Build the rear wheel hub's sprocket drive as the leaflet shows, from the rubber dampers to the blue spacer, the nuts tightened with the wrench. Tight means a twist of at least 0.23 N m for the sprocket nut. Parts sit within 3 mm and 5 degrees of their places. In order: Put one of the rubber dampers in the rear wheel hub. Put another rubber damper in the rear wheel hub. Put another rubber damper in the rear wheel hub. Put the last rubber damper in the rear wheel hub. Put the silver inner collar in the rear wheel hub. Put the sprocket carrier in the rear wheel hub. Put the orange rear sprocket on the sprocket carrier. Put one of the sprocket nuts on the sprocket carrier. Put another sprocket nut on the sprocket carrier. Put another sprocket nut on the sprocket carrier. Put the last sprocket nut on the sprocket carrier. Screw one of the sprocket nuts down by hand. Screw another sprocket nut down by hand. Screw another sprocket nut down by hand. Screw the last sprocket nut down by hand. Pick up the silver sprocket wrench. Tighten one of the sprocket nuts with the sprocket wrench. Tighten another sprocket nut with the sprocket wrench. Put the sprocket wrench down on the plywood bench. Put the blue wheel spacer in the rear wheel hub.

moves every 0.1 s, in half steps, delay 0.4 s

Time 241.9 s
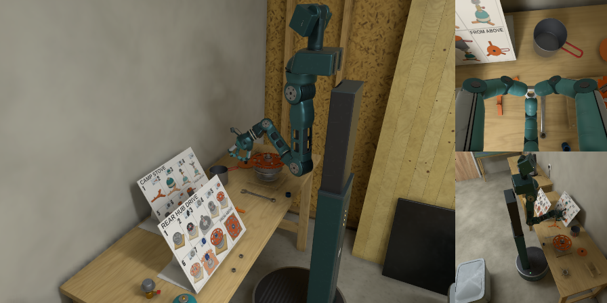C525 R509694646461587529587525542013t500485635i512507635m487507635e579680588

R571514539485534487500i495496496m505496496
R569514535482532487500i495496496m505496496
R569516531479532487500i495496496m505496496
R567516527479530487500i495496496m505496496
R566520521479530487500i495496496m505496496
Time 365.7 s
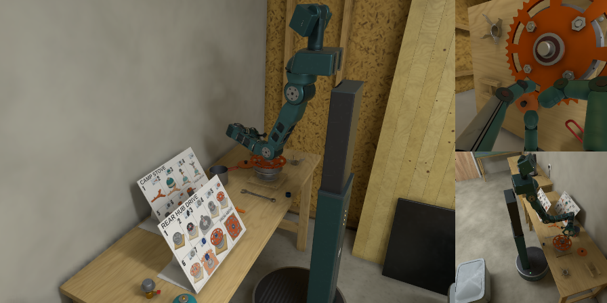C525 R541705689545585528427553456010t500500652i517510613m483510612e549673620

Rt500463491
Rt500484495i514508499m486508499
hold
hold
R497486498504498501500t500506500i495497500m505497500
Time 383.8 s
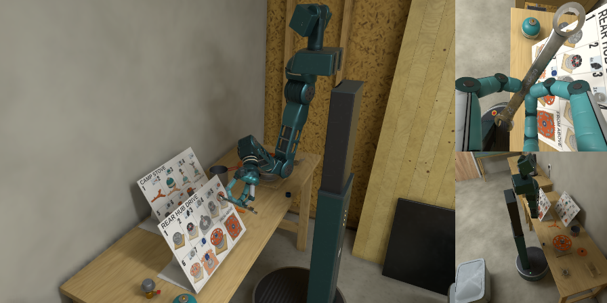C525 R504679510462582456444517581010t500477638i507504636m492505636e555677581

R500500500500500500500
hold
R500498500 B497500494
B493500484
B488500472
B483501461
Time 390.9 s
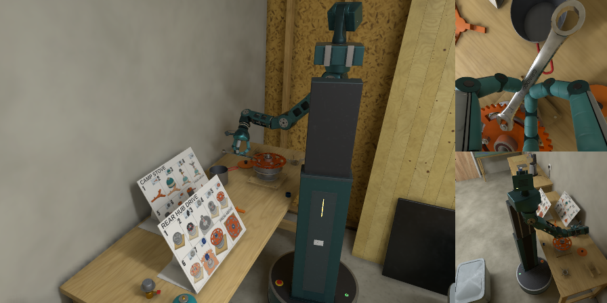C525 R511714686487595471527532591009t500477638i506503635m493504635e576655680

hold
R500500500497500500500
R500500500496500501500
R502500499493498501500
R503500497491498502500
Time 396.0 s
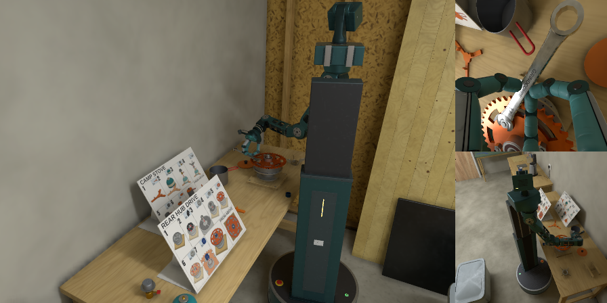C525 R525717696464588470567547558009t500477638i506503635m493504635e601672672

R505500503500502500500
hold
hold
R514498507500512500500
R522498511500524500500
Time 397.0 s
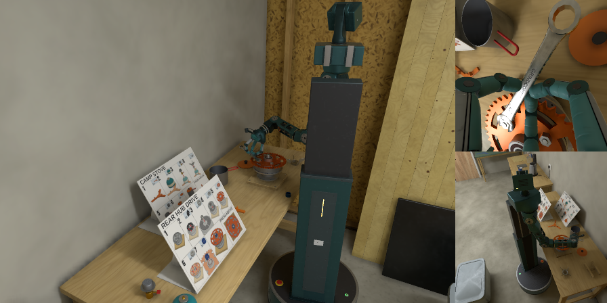C525 R530717699458589481580547537009t500476638i506503635m493504636e610677663

hold
R505500503500498500500
R496500501500486500500
R486500499500476500500
R489500499500482500500
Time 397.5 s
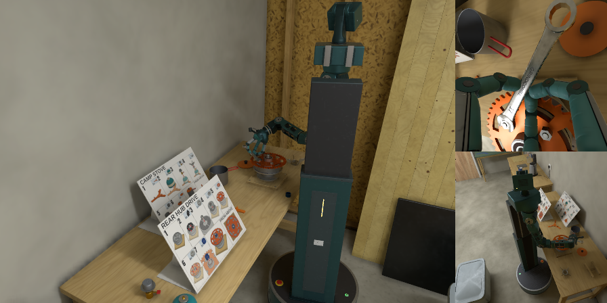C525 R532717700456589485584547529010t500475639i506503635m493504636e612678661

R494498499500492500500
hold
R500498500
R495498507
R489498515
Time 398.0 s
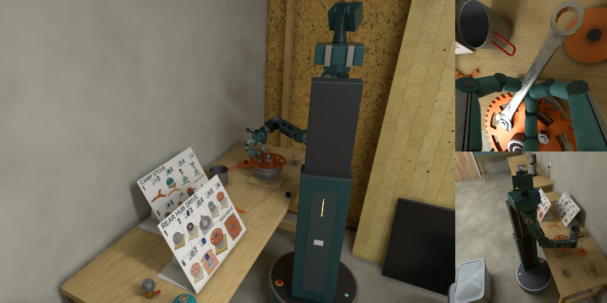C525 R530717699458589480580546539009t500476638i506503635m493504636e609676665

R484498518
R484498518
R490500510
hold
hold
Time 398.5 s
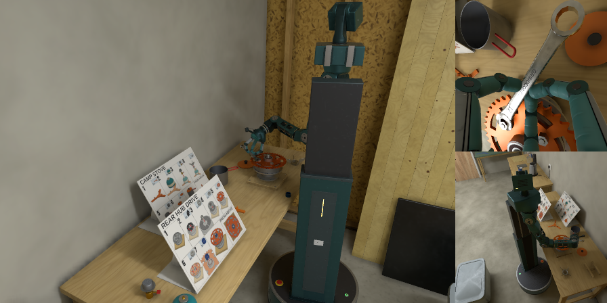C525 R528717701458589480579546540009t500476638i506503635m493504636e606675668

hold
hold
hold
R500488500
R500474497
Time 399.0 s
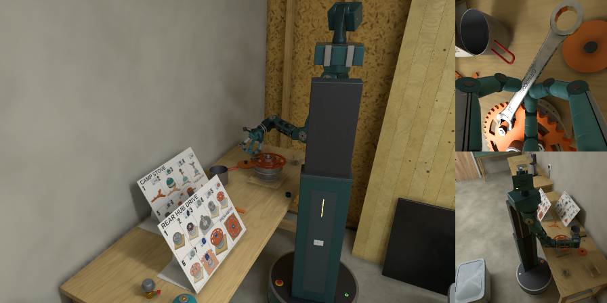C525 R526717703458589480579546540009t500477638i506503635m493504636e605674670

R500458487504500505500
R497448474508498509500
R492448450513494515500
R490454428518492522500
R491466417522492526500
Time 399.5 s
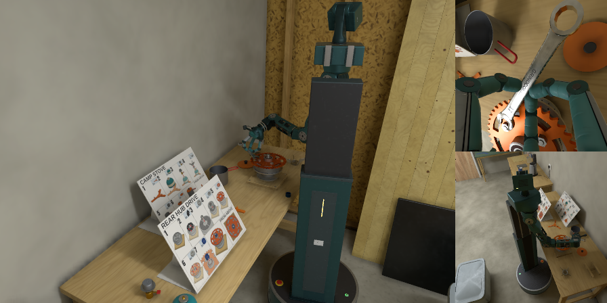C525 R526712702457588481579547540009t500477638i506503635m493504636e606675668

R493478413522492526500
R489494405521492513500
R485506406522490498500
R484520417516488484500
R485530432510490474500
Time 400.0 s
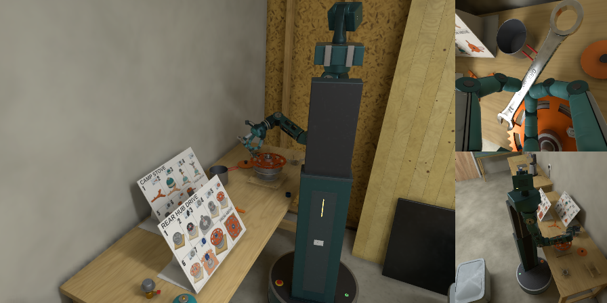C525 R524701683441581493566553554009t500477638i506503635m493504636e616679653

R488542448505490468500
R493550457500492466500
R496556464500492466500
R497562468502494465500
R499570470502494465500
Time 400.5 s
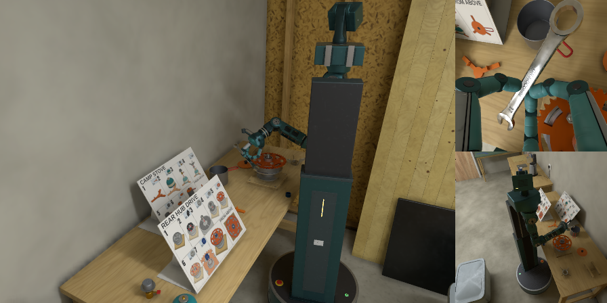C525 R520708663456590499567534566009t500477638i506503635m493504636e615680649

R497576471502494467500
R499578477503496472500
R499576483502498477500
R500560490501498486500
R502538496
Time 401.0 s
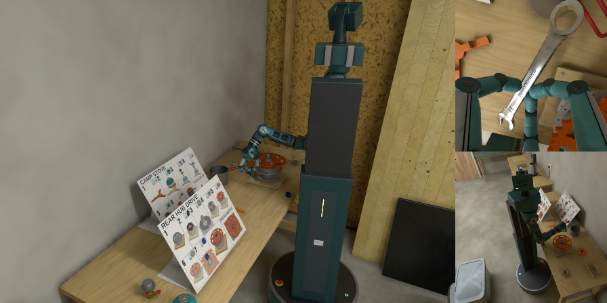C525 R520727654488599499570509571009t500477638i506503635m493504636e603677650

R502518499499500498500
hold
hold
R500500500
R500502500
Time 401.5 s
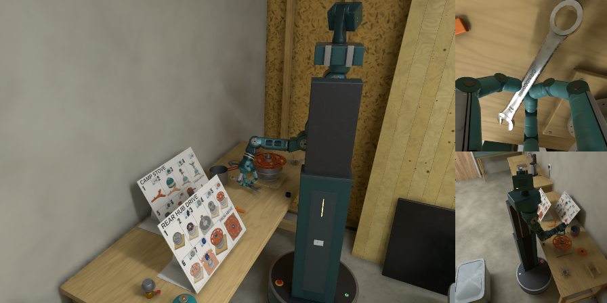C525 R521741651501600500570499572009t500477638i506503635m493504636e597675650

R500508500
R500516500
R500522500
R500524500
R502522499
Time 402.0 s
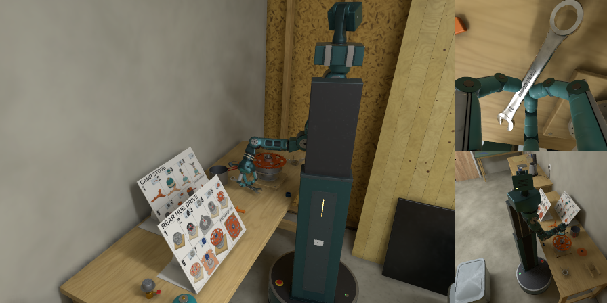C525 R520742651500600500570500572009t500477638i506503635m493504636e597675650

R502522499
R500520500
R500518500
R501510502
R503508500
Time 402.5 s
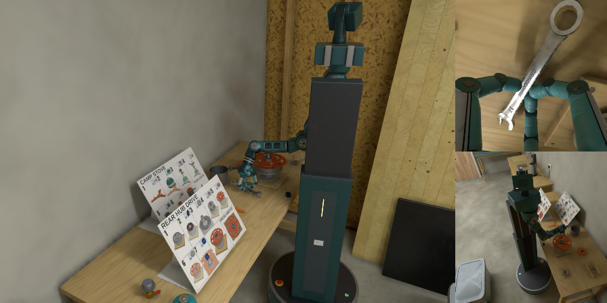C525 R520748651500600500570500572009t500477638i506503635m493504636e595675651

Rt500504497i501500498m500500498
Rt500500499i510506501m491505500
Rt500497499i516509501m485509501
Rt500497500i516509502m485509502
R500500500t500497501m489506501
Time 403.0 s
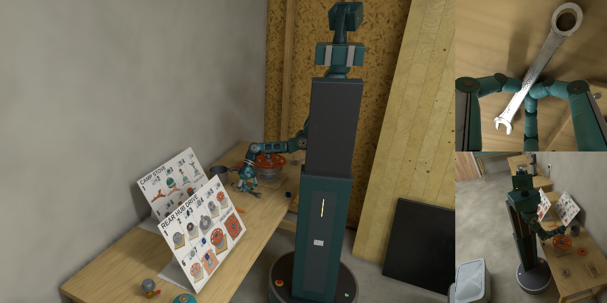C525 R520750651500600500570500572009t500477637i506503635m493504635e595675651

Rm496502501
Ri501501500
hold
hold
hold
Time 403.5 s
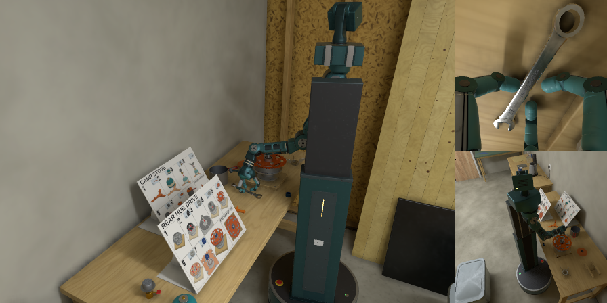C525 R520751651500600500570500572037t500473637i523513636m476514636e595675651

hold
R500492500
R500484500
R500478500
R502472499t500498499i502501500m498501499
R499462498t500495499i504502500m496502499
R496456495t500496500m496502500
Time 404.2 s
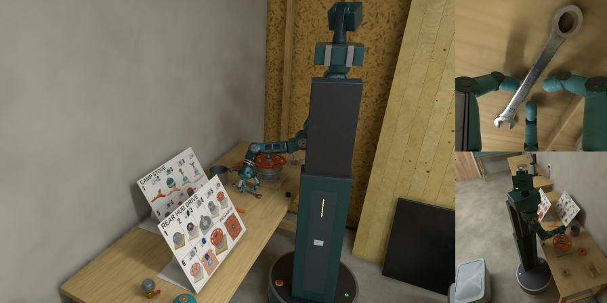C525 R520749651500600500570500572037t500473637i523513636m477513637e595675651

R496460495
R496470495
R497484497
hold
R500498500
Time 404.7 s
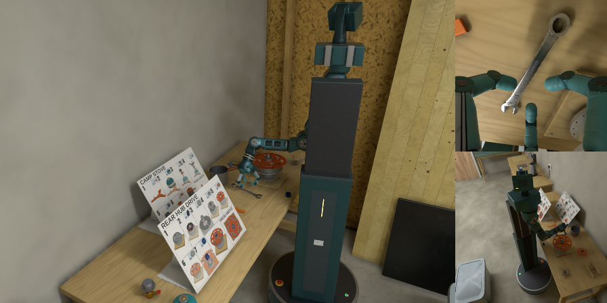C525 R520739651500600500570500572045t500469637i527515636m473515636e596675650

hold
R500502500
R500514500500498500500
R500526500
R501534502500498500500
R501538502501496502500
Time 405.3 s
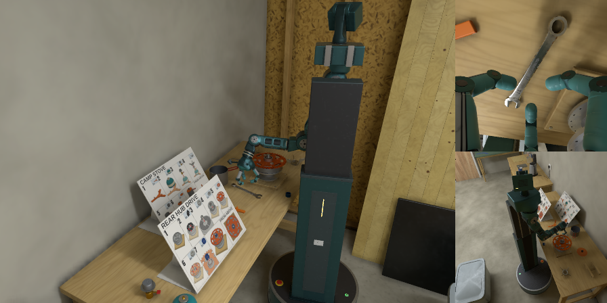C525 R519737650500600500570500572046t500469637i527516636m473516637e596675650

R501540502
R502540499498498501500
R500532500
R500522500
R500512500
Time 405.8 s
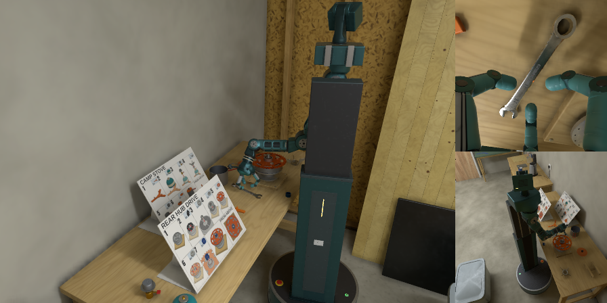C525 R520747650500600501568500574046t500469637i527516636m473516637e595675650

hold
hold
Rt500501500i498499500m502499500
Rt500503500i496498500m504498500
hold
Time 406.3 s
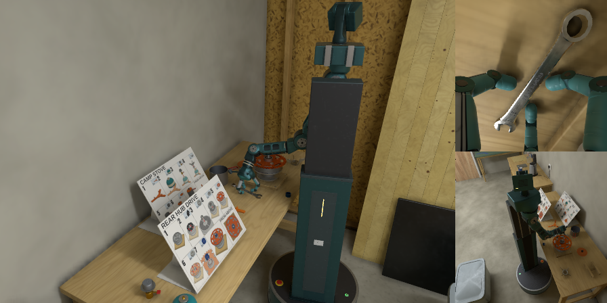C525 R520752650500600500567501574046t500469637i527516636m473516636e593674651

Rt500506500i496498500m504498500
Ri496498500m504498500
Rt500504500i496498500m504498500
Rt500503500i496498500m504498500
Rt500503500i496498500m504498500
Rt500503500i496498500m504498500
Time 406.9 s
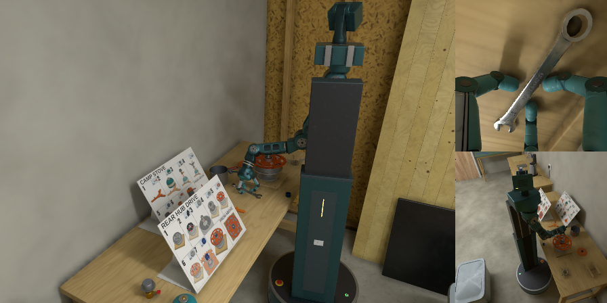C525 R520752650500600500567501574035t500475637i522513636m478513636e593674651

Rt500504500i496498500m504498500
Rt500499500i496498500m504498500
Ri496497500m504497500
Ri495497500m505497500
R500502500i495497500m505497500
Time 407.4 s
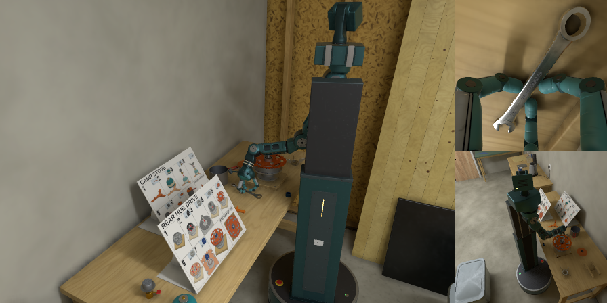C525 R520752650500600500567501574024t500479637i517510637m483510637e593674651

Ri495497500m505497500
Ri495497500m505497500
Ri495497499m505497499
Ri495497499m505497499
Ri495497499m505497499
Ri495497499m505497499
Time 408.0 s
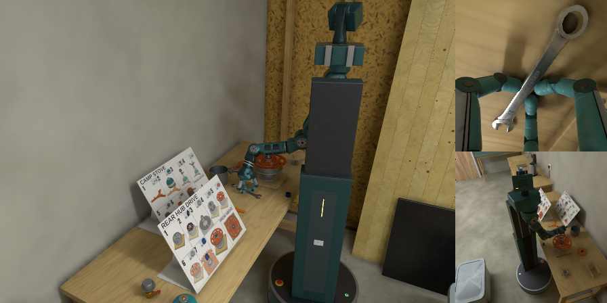C525 R520752650500600500567501574018t500476637i511507637m488507637e593674651

Rt500504499i499499499m501499499
Rt500506498i497498497m503498497
Rt500508497i494497495m506497495
Rt500508496i493496494
Rt500507497i495497496m505497496
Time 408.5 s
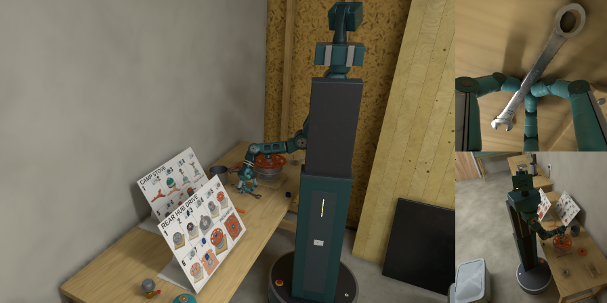C525 R520752650499600500567501574012t500475637i508504638m492505638e593674651

Rt500506497
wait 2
R502494499
R502484499
R499478498
R497474500
R498474501
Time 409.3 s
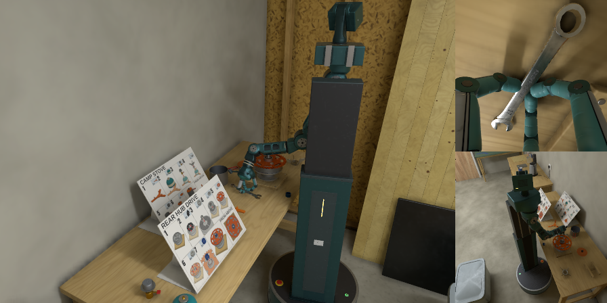C525 R520751650500600500567501574011t500476637i507504636m492504636e594674651

R500474500
R500476500
R500480500
R500488500
hold
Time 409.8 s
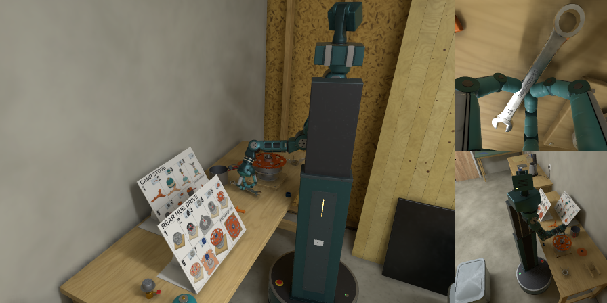C525 R520745650499600500567501574011t500476637i507504636m492504636e595675650

hold
R501480502500500503500
R503458503501500507500
R505434509500500516500
R506418516501500523500
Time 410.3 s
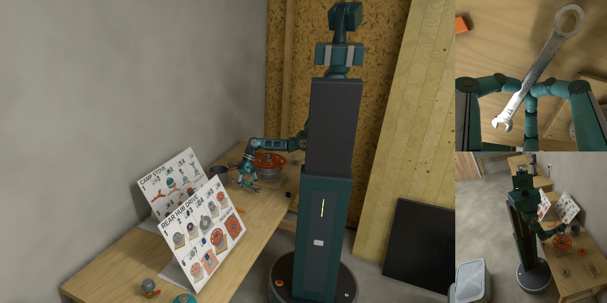C525 R520742650500600500567500574011t500476637i507504636m492504636e596675650

R508410525501502530500
R511410532501504533500
R511416545501508533500
R510422559503510532500
R513436575504514527500t500507497i494497496m506497496
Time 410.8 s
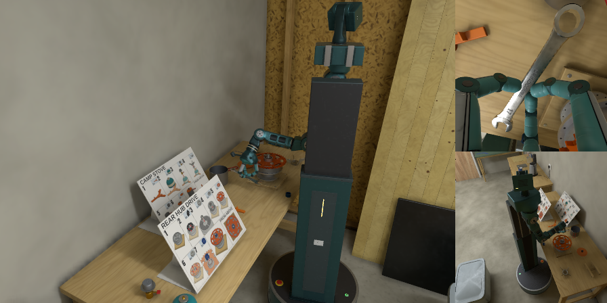C525 R520724654482598501567512574011t500476637i507504636m492504636e606678650

R516450585504518520500
R517464593503520513500
R520474597502518506500
R522482599502516499500
R523486600498514491500
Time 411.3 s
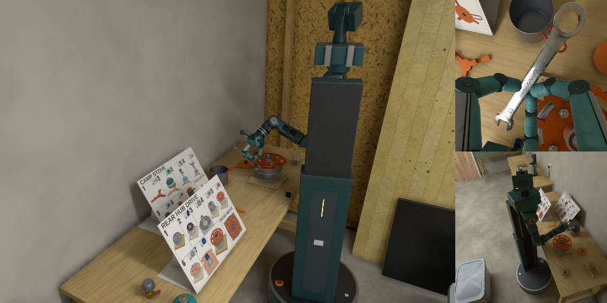C525 R523704672456590506569529566009t500477638i506504636m493504636e615679650

R523492600492512484500
R524500602489510478500
R526516598484510474500
R524532589481510474500
R521550566485508479500
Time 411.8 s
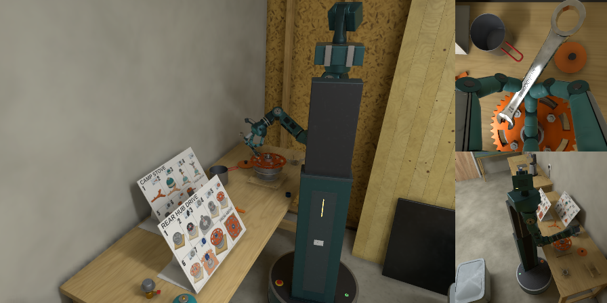C525 R529699699460591511579528555009t500477638i506504635m493504636e609677660

R514562543489506486500
R508556519
R502538506
R503520500502500499500
hold
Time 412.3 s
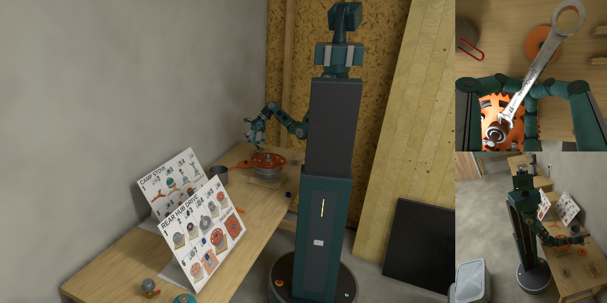C525 R536710720480598498587518546009t500477638i506504635m493504636e601670676

hold
hold
hold
R499498498
hold
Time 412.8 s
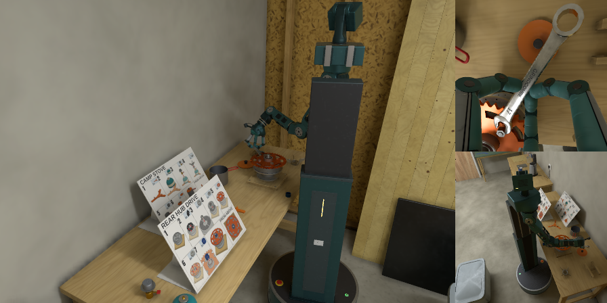C525 R536716720481598498587517545009t500477638i506504635m493504636e601670676

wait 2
R500500500498500504500
R502500499498500507500
R502500499496500508500
R502500499495500507500
R502500499495500507500
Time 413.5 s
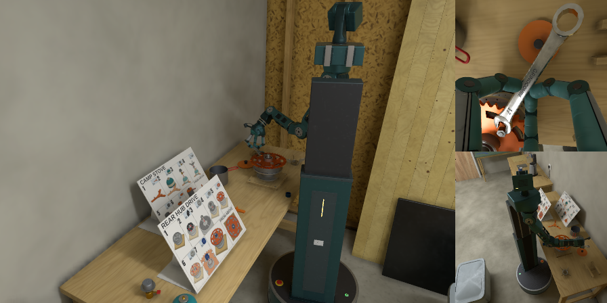C525 R536716720481598498587518545009t500477638i506504635m493504636e601671676

R502500499496498508500
R502500499496498508500
R502500499495500507500
R502500499495500507500
R500500500496500508500
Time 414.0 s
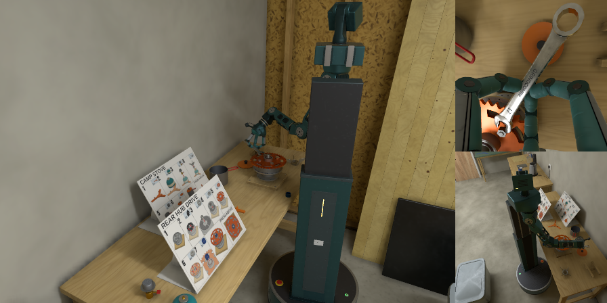C525 R536716720474596494586526545009t500477638i506504635m493504636e603671676

R500500500496500508500
R502500499496500508500
R502502499495500507500
R502502499497498505500
R500500500498498507500
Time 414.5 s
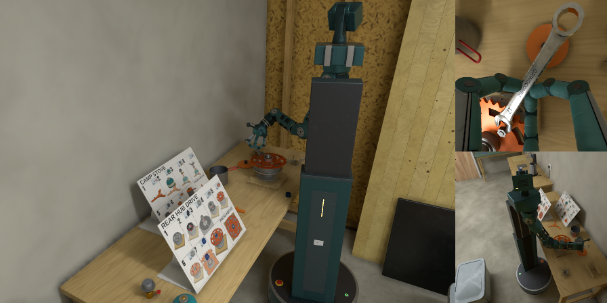C525 R536716719467594491583534544009t500477638i506504635m493504636e605671677

R503500500496500508500
R502500499495500507500
R502500499495500507500
R505500496
R506500492
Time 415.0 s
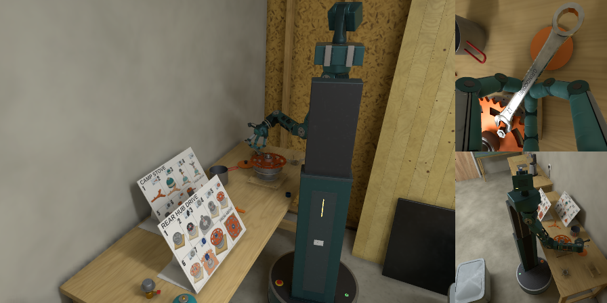C525 R536716719461591487581540543009t500477638i506504635m493504636e606671677

R506500495
R509500498
R513500500500506500500
R516500500500514500500
R512500498t500507495
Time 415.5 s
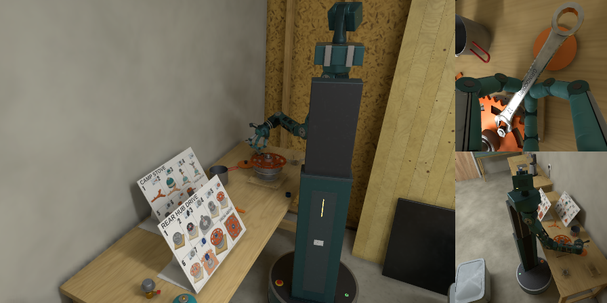C525 R537716718457589485579545542009t500477638i506504635m493504636e607672677

R506498498500504500500
hold
hold
R509500495499506498500
R519502492496512498500
